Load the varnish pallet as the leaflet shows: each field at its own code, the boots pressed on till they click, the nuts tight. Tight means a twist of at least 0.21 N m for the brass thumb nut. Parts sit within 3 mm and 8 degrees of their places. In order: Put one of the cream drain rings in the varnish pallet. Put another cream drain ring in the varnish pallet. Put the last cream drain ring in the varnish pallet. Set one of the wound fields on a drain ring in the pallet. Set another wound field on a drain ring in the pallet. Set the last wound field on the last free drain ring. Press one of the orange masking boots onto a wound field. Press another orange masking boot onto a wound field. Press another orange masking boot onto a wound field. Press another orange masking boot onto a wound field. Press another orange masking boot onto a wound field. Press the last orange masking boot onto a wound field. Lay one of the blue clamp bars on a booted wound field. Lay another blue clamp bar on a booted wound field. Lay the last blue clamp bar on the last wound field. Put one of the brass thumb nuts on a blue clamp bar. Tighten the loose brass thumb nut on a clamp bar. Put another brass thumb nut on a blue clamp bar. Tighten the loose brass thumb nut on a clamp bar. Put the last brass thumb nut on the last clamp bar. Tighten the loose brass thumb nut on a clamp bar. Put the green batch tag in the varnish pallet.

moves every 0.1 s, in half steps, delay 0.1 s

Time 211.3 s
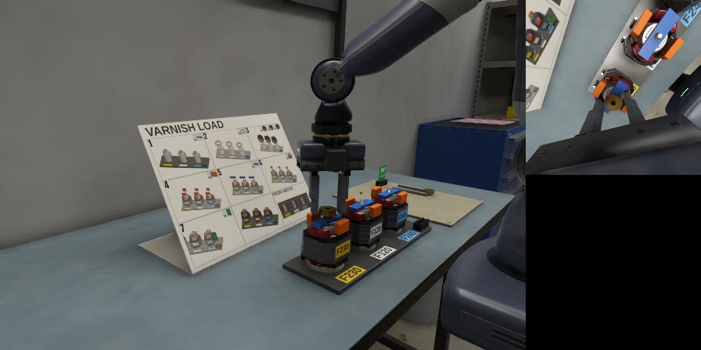C514 R531559399500600500599500517038e591443382

R502498502500390500500
R502500500500400500500
R502500500500438500500
R502500500500478500500
hold
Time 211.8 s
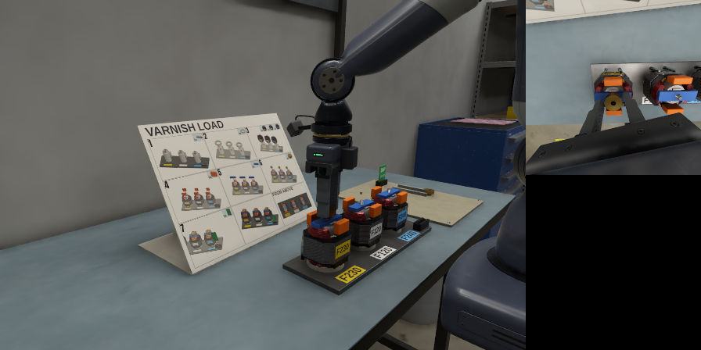C514 R531559399500600501549499587038e591443382

R502498500500500500482
hold
hold
hold
R500500500500508500500
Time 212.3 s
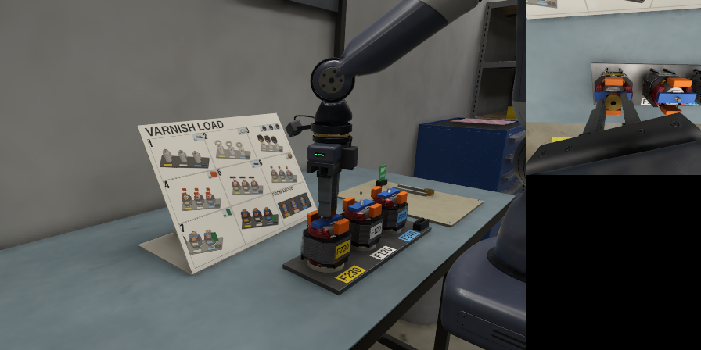C514 R531559399500600501547499588029e591443382

R500500500500546500500
R502500500500586502500
R502500502500606502500
R502500502500610500500
R502500502500612500500
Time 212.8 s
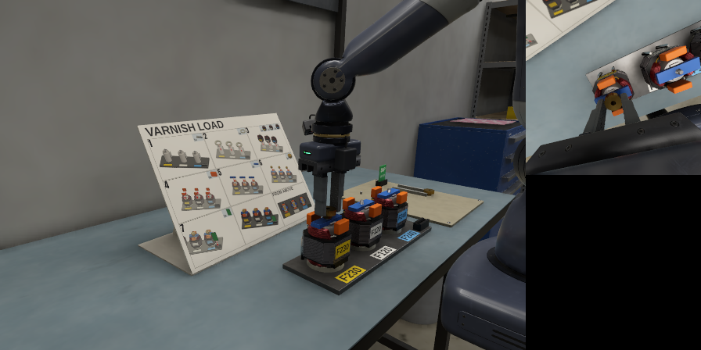C514 R531559399500600500586500551029e591443382

R502500502500608500500
R502500502500608500500
R502500502500608500500
R502500500500610500500
R502500500500608500500
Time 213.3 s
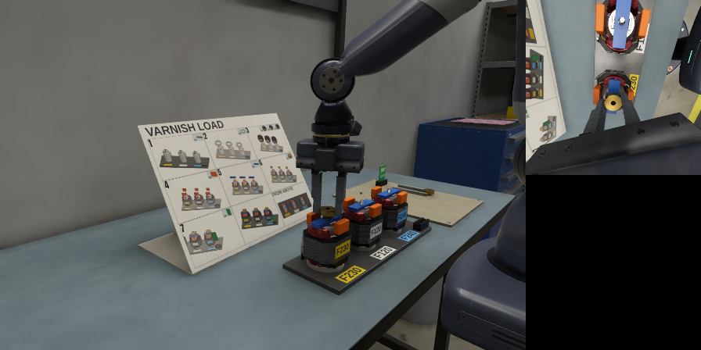C514 R531559399500600500587500451029e591443382

R502500500500610500500
R502500500500610500500
R502500500500610500500
R502500500500608500500
R502500500500612500500
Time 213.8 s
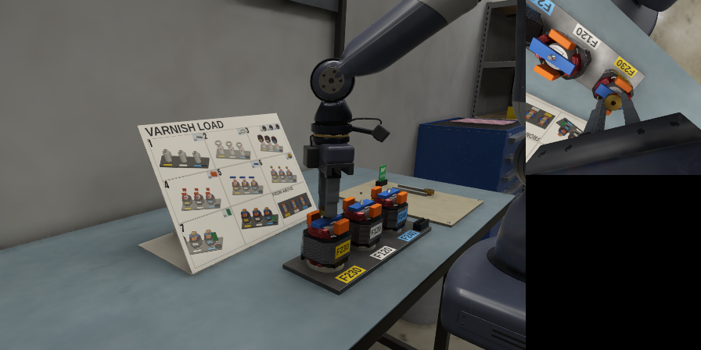C514 R531559399500600500503500400029e591444382

R502500500500612500500
R502500500500610500500
R502500500500608500500
R502500500500608500500
R502500500500608500500
